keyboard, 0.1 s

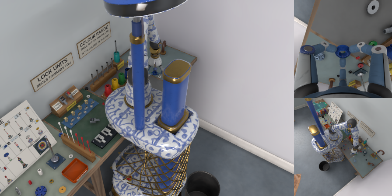R 51 1308 1490, 0 100 0, -88 0 47, 35, tips 0 -26 132, 22 13 132, -22 12 132. Base. Camera 1376, 0 72 69, 100 0 0

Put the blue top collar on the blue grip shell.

> a21 r5 w4 q6 x15
